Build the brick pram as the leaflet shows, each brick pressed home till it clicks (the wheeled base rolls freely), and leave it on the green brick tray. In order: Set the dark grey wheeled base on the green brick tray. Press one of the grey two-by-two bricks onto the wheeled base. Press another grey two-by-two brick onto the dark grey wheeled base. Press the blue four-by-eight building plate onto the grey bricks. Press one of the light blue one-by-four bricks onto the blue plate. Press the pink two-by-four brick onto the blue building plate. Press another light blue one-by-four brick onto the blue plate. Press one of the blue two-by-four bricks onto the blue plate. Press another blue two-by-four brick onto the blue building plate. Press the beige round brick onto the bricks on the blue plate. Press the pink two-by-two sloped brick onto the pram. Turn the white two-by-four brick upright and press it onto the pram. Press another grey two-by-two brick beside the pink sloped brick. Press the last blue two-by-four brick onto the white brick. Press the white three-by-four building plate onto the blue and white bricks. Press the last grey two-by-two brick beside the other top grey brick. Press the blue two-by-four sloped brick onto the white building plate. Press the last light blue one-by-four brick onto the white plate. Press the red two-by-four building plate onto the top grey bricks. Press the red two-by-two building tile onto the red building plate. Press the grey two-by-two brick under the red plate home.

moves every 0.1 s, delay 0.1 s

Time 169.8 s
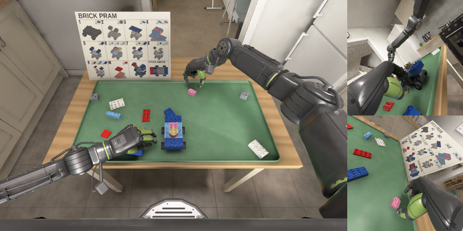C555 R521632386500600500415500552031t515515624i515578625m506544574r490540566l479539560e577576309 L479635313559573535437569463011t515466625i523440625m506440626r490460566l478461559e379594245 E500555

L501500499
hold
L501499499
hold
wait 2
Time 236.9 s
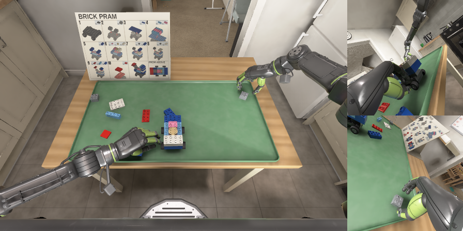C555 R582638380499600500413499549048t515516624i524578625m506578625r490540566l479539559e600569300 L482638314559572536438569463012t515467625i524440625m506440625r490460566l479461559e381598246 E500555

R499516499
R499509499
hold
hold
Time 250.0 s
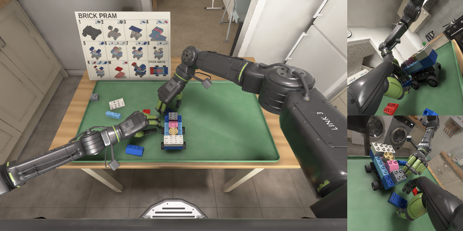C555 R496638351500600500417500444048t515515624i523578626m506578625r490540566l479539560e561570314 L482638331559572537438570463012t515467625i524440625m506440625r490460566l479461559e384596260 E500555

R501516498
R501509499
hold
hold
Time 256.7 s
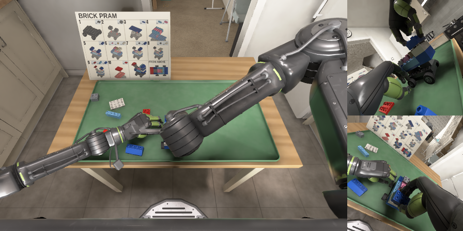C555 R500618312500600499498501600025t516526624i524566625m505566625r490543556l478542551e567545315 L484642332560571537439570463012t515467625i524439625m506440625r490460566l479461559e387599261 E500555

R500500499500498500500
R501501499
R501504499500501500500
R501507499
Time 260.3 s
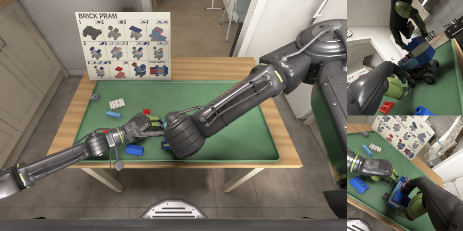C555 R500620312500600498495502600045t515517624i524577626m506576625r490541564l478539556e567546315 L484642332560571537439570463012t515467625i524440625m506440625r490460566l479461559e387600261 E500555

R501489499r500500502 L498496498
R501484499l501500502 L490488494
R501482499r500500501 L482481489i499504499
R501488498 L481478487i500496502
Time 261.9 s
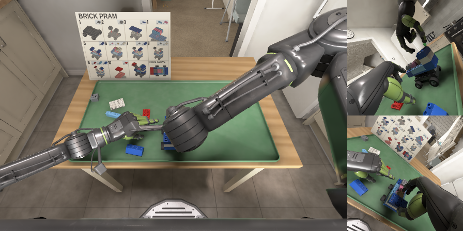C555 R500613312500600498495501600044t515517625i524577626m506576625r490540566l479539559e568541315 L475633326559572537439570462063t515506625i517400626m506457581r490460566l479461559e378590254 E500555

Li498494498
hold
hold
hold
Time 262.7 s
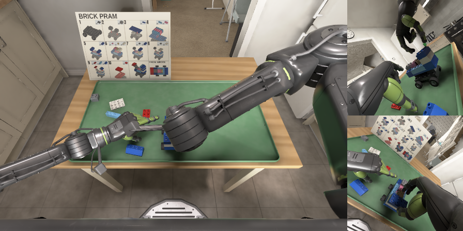C555 R500613312500600498495502600044t515517625i524577626m506576625r490540566l479539559e572552315 L475633326559572537439570462071t514512623i515394624m506457574r490460566l479461559e378590254 E500555

Re505543495
Re502541493
Re501538492
Re500539490
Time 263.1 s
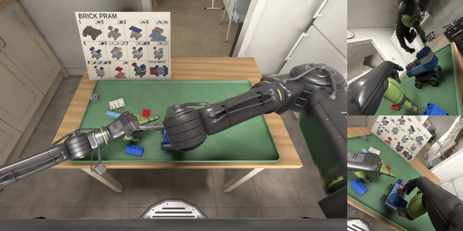C555 R500613312500600498495502600044t515517625i524577626m506576625r490540566l479539559e573570312 L475632326559572537439570462071t514512623i515394624m506457574r490460566l479461559e378590254 E500555

Re498539488
Re496537487
R501500499500501500500e496525490
Re498510496
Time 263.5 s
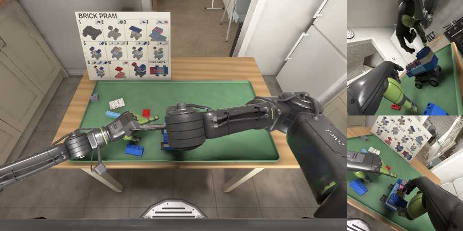C555 R500613312500600498496502600044t515517625i524577626m506576625r490540566l479539559e572584307 L475632326559572537439570462071t514512623i515394624m506457574r490460566l479461559e378590254 E500555

R501499499
hold
hold
R501493499t500505500i500495500m500496501e500491504 L500492500t500492501i500505501
R502487500500498500500t500512500i500487500m500489501e503486506 L498486502500501501500t501484501i500512502
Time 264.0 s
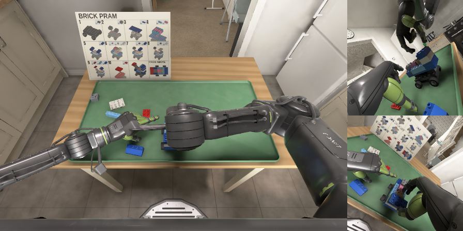C555 R500613312500600498496502600044t515517625i524576626m506576625r490540566l479539559e572583308 L475632326559572537439570462071t514511623i515394624m506457574r490460566l479461559e378589255 E500555

R506487505501490500500t500512500i500487500m500488500 L490486511497501505500t500485498i500513502
R510491511501482500500t500511500m500488500 L481490522495502509500t500488492i500514494e492464526
R512494512501480500500t500504500i500494500m500494500 L477493526494502511500t500492490i500511490e494461527
R511496511501481500500t500503500m500496500 L479496524493502511500t500497495i500507490e498464526
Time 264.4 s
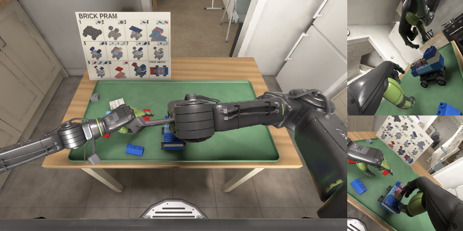C555 R502609315500600499478501598017t515531625i524563626m506563626r490540566l479539559e583577307 L468628333553579532432562461043t515493619i515413623m506457574r490460566l479461559e375576264 E500555

R510498509501481501500t500503499i500496499m500497499 L480497522493502511500t500496493i500503492e501466525
R510499509501481501500t500502500i500499500m500499500 L480497522494502512500t500494496i500503499e504467525
R512499511502477501500 L476497527492502515500t500497496i500502497e508465528
R514500514503472502500i500501500m500501500 L471497533490503519500t500500498i500501498e514463533
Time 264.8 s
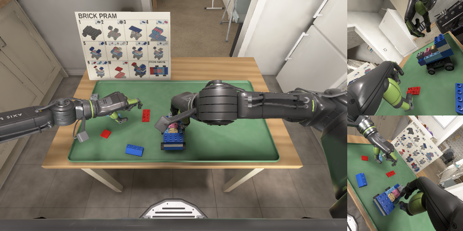C555 R506608320500600501451499587012t516533624i524559625m506560625r490540566l479539559e596574301 L458628343539589522421545457034t515487612i515419614m506457574r490460566l479461559e376561274 E500555

R516500516504468504500 L466497539490504521500
R518500517505467505500 L464497542490504521500
R518501517505469507500 L468501537492504517500
R517502516505472509500 L474506529494503513500
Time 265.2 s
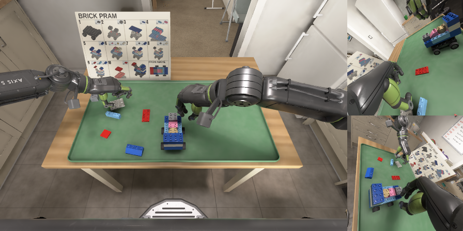C555 R512608327493600505417491555012t515533625i524560625m506560625r490540566l479539559e610570290 L442628359512599506410513457034t515487610i515419612m506457574r490460566l479461559e385551289 E500555

R515506514505474511500 L480510520496502509500
R511513510505477513500 L490511511498501506500
R509521507505478515500e499532486 L498512503
R507528504504480519500e492549482 L501508499
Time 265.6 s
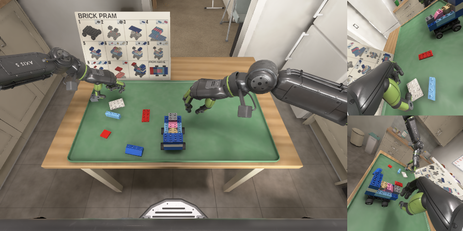C556 R517612333473596506406473522012t515533625i524560625m506561625r490540566l479539559e614576283 L434632366500600500409500460034t515488610i515419612m506457574r490460566l479461559e391553294 E500555

R505534501503482524500e485553482 L501502499
R504537500502487525500
R503537499502492524500
R502530498501496519500
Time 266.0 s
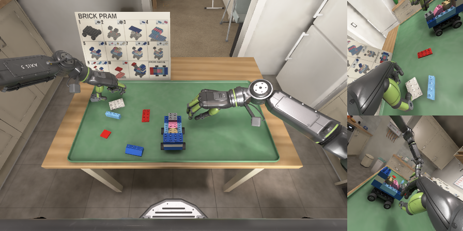C555 R518627334442581500419442500012t515533625i524560625m506561625r490540566l479539559e606597276 L434634366500600500409500459034t515488610i515419612m506457574r490460566l479461559e391553295 E500555

R501521498501499511500 L500499498
R500511499501500505500
hold
hold
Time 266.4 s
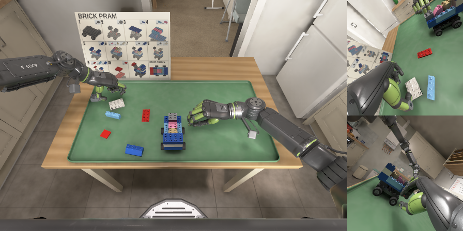C555 R518635334430571499429430498012t515533625i524560625m506561625r490540566l479539559e602603274 L434634366500600500409500459034t515488610i515419612m506457574r490460566l479461559e391553294 E500555

hold
hold
hold
hold
L500508498
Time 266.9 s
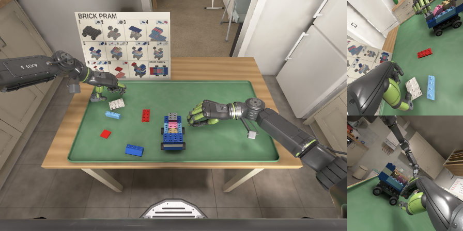C555 R518635334430572499429430498012t515533625i524560625m506561625r490540566l479539559e602603274 L434634366500600500409500459034t515488610i515419612m506457574r490460566l479461559e391553294 E500555

L499518498
L499525498
L500527499
L500521499
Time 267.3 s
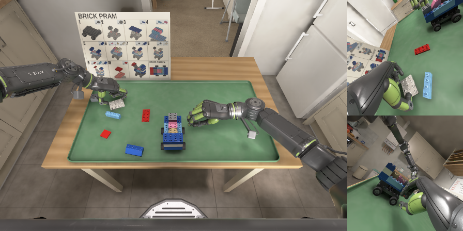C555 R518635334430572499428430498012t515533625i524560625m506561625r490540566l479539559e603603274 L434644366500600500409500459034t515488610i515419612m506457574r490460566l479461559e393560296 E500555

L500512499
hold
hold
Lt500500501
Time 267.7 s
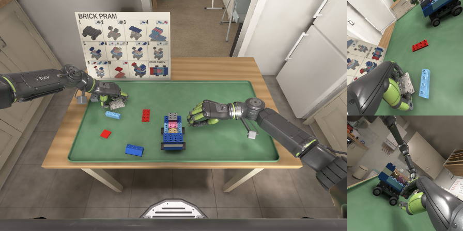C555 R518635334430572499428430498012t515533625i524560625m506561625r490540566l479539559e602603274 L434647366500600500409500459034t515488610i515419612m506457574r490460566l479461559e394562296 E500555

hold
Lt501495497
hold
L500501498
Lt499500500i501502500
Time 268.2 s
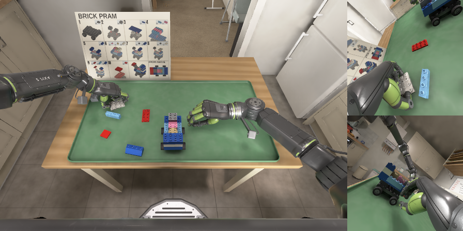C555 R518635334430572499428430498012t515533625i524560625m506561625r490540566l479539559e602603274 L434648366500600500409500460031t516484608i515418611m506457574r490460566l479461559e394562296 E500555

Lt500498500i501506499m500500498r500500499l500500499
Lt500496500i501509499m500500497r500500497l500500497
R500500499 L500498499t500494499i501509498m500500497l501500497
R496503498 L500493499m500500497r500500497
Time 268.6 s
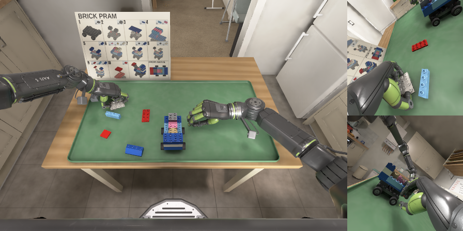C555 R518635334430572499428430498012t515533625i524560625m506561625r490540566l479539559e602603274 L434648366500600500409500459032t516485608i515419611m506457572r490460563l479461557e394562296 E500555

R492506497 L500484499500501501500t500493499m500500497r500500497l501499498
R490508497 L501469499m500500497l501500498
R491508497 L501457499500502500500m500500497r500500497l500500498
R493507498 L501446498500504500500m500500497r500500497l500500498
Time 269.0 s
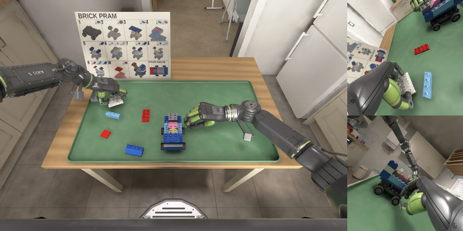C556 R514638333430572499429430498012t515533625i524560625m506561625r490540566l479539559e600605274 L434636366500600500408500461032t516485608i515419611m506457568r490460560l479460555e392554294 E500555

R496507499 L503442496500505500500
R498506499 L512446489500506500500m500500497r500499498l500499498
R500506499 L523457480500507500500
R501505499 L535474470500507500500
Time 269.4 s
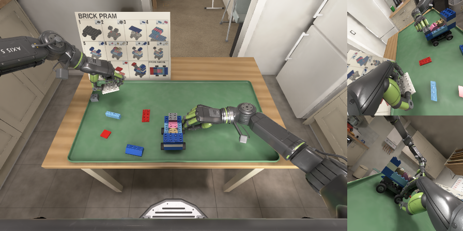C555 R513641333430571499429430498013t515533625i524561625m506560625r490540566l479539559e598606274 L439614361500600501405500469032t516485608i515419611m506457565r490459558l479460552e388542291 E500555

R501504499 L544490463499507500500m500499498r499499499l500499499e501482497
L547498459499508500500
R499503499 L547499460500508500500
R499503499i499497500 L547500460500508500500m500499500r500499499
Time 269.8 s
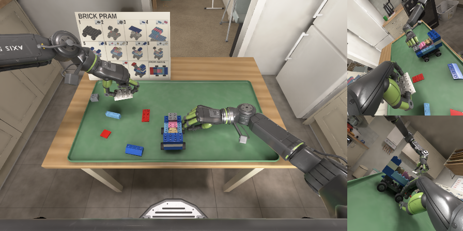C555 R513641334430571499429430498014t515533625i524563626m506560625r490540566l479539559e597607275 L458612346499600501402499480032t516485608i515419611m506456563r490459557l478459552e389535291 E500555

Ri499496500 L547500460500508499500
Ri499496499 L546499459500507499500
Ri499495499 L546499460500507500500
L546499460499507500500
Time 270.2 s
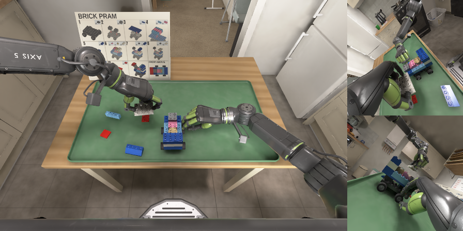C555 R513641334429571499429429498013t515533625i524562626m506560625r490540566l479539559e597607275 L479612329499600501400499491033t516485608i515419611m506455563r490458556l478459551e398528296 E500555

Ri499495499 L546499460499506500500
L541501464500504499500
Ri499494498 L534504470500503499500
L520509481
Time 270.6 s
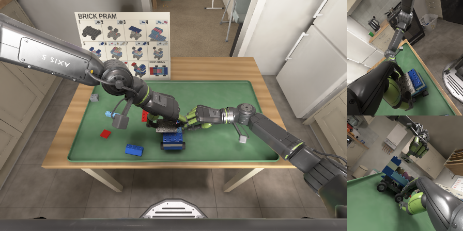C555 R513641334429571499429429498013t515533625i523562626m506560625r490540566l479539559e597607275 L497613314499600501400499498033t516485608i515419611m506455563r490458556l478459551e415518302 E500555

L507512492500501500500
Ri500493498 L500508498
hold
Ri499492498
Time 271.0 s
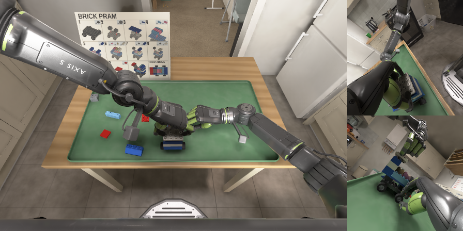C555 R513641334429571499429429498013t515533625i524562626m506560625r490540566l479539559e597607275 L499616312499600501400499499033t516485608i515419611m506455563r490458556l478459551e421517304 E500555

hold
hold
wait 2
Ri499492498
hold
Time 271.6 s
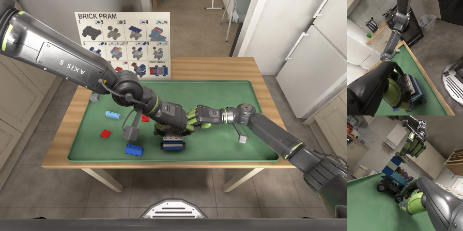C555 R513641334429571499429429498013t515533625i524561626m506560625r490540566l479539559e597607275 L499616312499600501400499499033t516485608i515419611m506455563r490458556l478459551e420517304 E500555

Ri498491497 L499499500
hold
hold
L499500499
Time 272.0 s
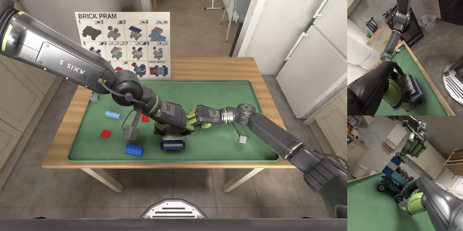C555 R513641334429571499429429498013t515533625i523561625m506560625r490540566l479539559e597607275 L499616312499600501400499499033t516485608i515419611m506455563r490458556l478459551e420517304 E500555

Ri499491497
hold
L499500499
L499501499499500499500
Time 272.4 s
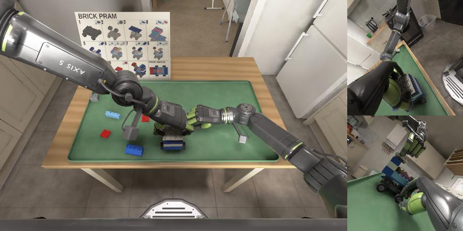C555 R513641334429571499429429498013t515533625i524561625m506560625r490540566l479539559e597607275 L498617312499600501400499499033t516485608i515419611m506455563r490458556l478459551e420517304 E500555

L500502499
L500502500
L500502500
L499502499
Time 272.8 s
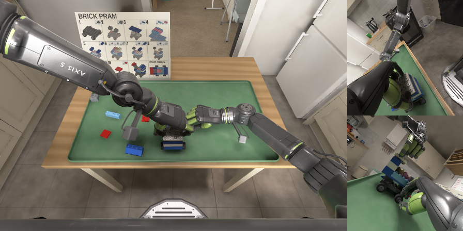C555 R513641334429571499429429498012t515533625i524561625m506560625r490540566l479539559e597607275 L498618312500600500400500499033t516485608i515419611m506455563r490458556l478459551e419519305 E500555

hold
Ri498491497
hold
hold
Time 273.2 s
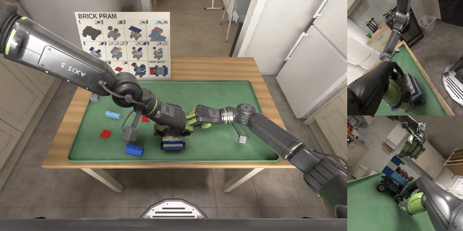C555 R513641334429571499429429498013t515533625i523561625m506560625r490540566l479539559e597607275 L498618313500600500400500499033t516485608i515419611m506455563r490458556l478459551e419519305 E500555

Ri499490497
hold
hold
hold
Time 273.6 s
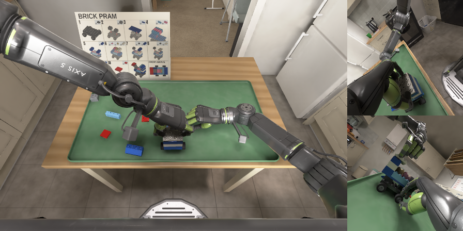C555 R513641334429571499429429498013t515533625i524561625m506560625r490540566l479539559e597607275 L498618312500600500400500499033t516485608i515419611m506455563r490458556l478459551e419519305 E500555

hold
L499502499
L499505499
L498511499
Ri498490497 L498516498
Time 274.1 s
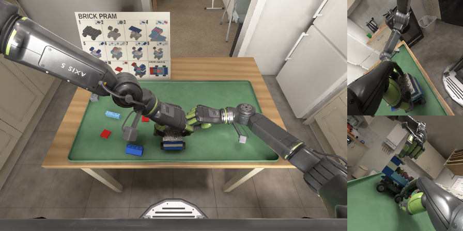C555 R513641334429571499429429498012t515533625i524560625m506560625r490540566l479539559e597607275 L498618313501600500400501499033t516485608i515419611m506455563r490458556l478459551e420520305 E500555

L498516498
L498514498499500502500
L498514498499500503500
L498514499498501503500
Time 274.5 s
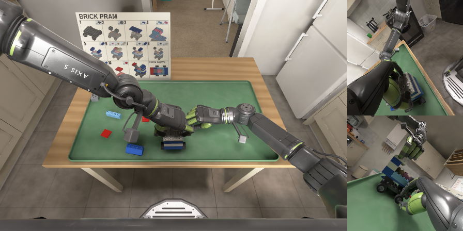C555 R513641335429571500429429498012t515533625i524560625m506560625r490540566l479539559e597607276 L499619313500600501400500499033t515484607i515418610m506455563r490458556l478459551e423518306 E500555

L498514498498501503500
L498513498499500503500
Ri498491497 L498513498499500503500t500496500i500506501m500501501r500499501
L498513498498500503500m500501502r500500502l501501501
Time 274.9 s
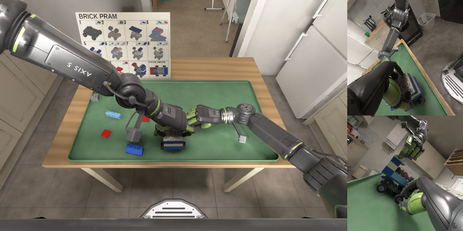C555 R513641334429571499429429498012t515533625i524560625m506560625r490540566l479539559e597607276 L499619313497600502400497499033t516485607i515419609m506455563r490458556l478459551e425517306 E500555

L498513498498500503500
L498512498m500500503r500501502l500501502
L498505499499501498500
L498498499499501494500
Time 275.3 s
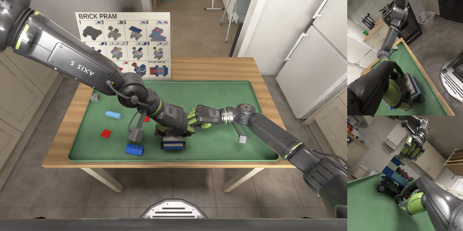C555 R513641334429571499429429498012t515533625i523560625m506560625r490540566l479539559e597607275 L499620313495600501400495499033t515485607i515419609m506456566r490458559l478460553e424517306 E500555

Ri499491497 L499497499
L499498499
hold
Lt500495500i501507499m500500499r500499499
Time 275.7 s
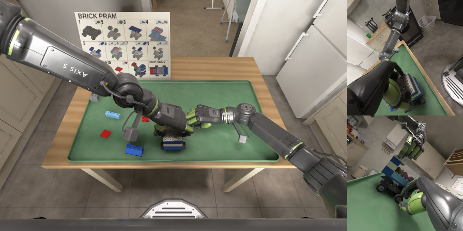C555 R513641334429571499429429498012t515533625i523560626m506560625r490540566l479539559e597607275 L498619312500600500400500500032t515485608i515419611m506456567r490459559l478460553e420520305 E500555

Lt500494499i501508499m500500498l501499499
hold
Lt500495499i501506499r500500499
R501500499 L499497499t500498500i500502500m500500501
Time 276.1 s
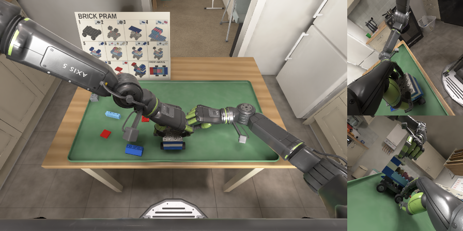C555 R513641334429571499429429498012t515533625i523560626m506560625r490540566l479539559e597607275 L498619312500600500400500500032t515485608i515419611m506456565r490458558l479459553e420520305 E500555

R502497498i499491496 L499494499t500501502i500499502r500500501l500501501
R505494499e506494502 L500490499t500503504i500497505r500500501
R508492499 L500488498t500505506i500495507
Ri500503501 L499487498i500497504
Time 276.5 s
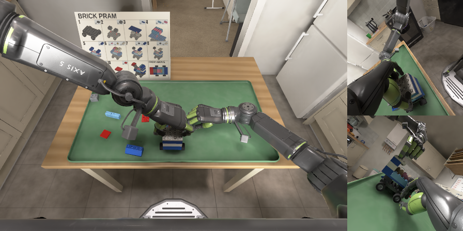C555 R515639333430572499428430498008t515533625i523552622m506560625r490540566l479539559e600605274 L498616312500600500400500500036t515487612i515415617m506456566r490458559l479460553e418518303 E500555

R501497499i501507503 L499487498t500503504m500500503r500501502l500500502e491500496
Ri501508503 L499487499m500501505r500502503l500501503e492502497
L499489500t500502502m500500505r500502504l501502503
L499493499m500500505l501501503
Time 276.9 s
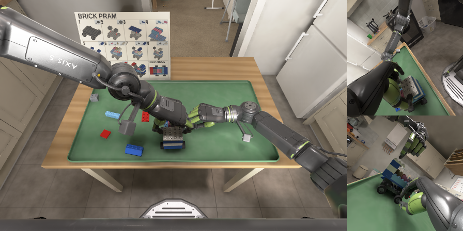C555 R515639334430571499429430498012t515533625i524560625m506560625r490540566l479539559e600605274 L498611312500600500400500499040t515490616i515415618m506456571r490460562l479461556e416517302 E500555

Lm500500503r500500502
Lr500500502
Lm500500501r500500502l500500501
Lr500500502l500500501
Ll500500501
hold
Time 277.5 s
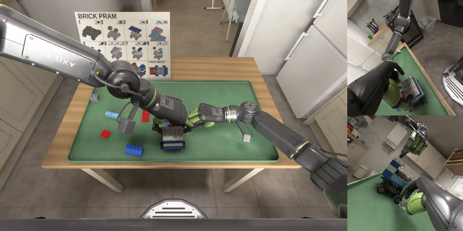C555 R515639334430571499429430498012t515533625i524560625m506560625r490540566l479539559e600605274 L498610312500600500400500500041t515491617i515415618m506456574r490460566l479461559e415517301 E500555

R499499499 L500499499
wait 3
Lt500501500i500499501m500500501
Lt501505504i502494505m500499512
Lt503512506i504487507m499486535
Lt499516505i507484505m499463546
Lt498515502i506488501m500443536
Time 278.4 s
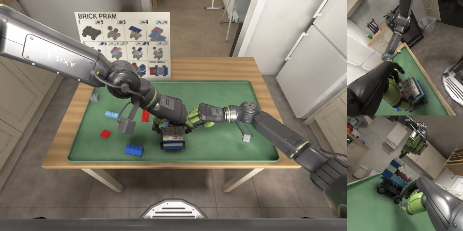C555 R515639334430571499429430498012t515533625i524560625m506560625r490540566l479539559e600605274 L498610312500600500400500499057t517500622i518404624m505451599r490460566l479461559e415517301 E500555

Lt499509501i505494500m501458518
Lt501504500i502497500m501474502
Lt501502500i501499500m501488499
hold
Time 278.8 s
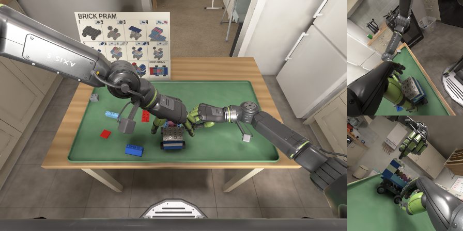C555 R515639334430571499429430498012t515533625i524560625m506560625r490540566l479539559e600605274 L498610312500600500400500500096t515512623i523394624m506399626r490460566l479461559e415517301 E500555

hold
R499493499 L499493499t500495501i500503501m500503500
R499488496 L496487501t499488501i500512501m500513500
R500487485 L482487508t499484501i500512501
